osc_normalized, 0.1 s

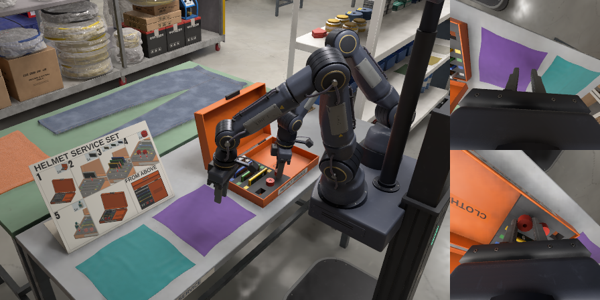R 331 121 62, 8 6 -99, -64 77 -1, 31. L 300 484 181, 10 3 -99, -24 97 0, 25. Base. Camera -356 1205 976, 56 -63 -54, -75 -66 0

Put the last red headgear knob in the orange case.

[0.001, 0.001, -0.028, 0.000, 0.000, 0.000, 1.00, 0.000, 0.000, 0.000, 0.000, 0.000, 0.000, 0.54, 0.000, 0.000, 0.000]
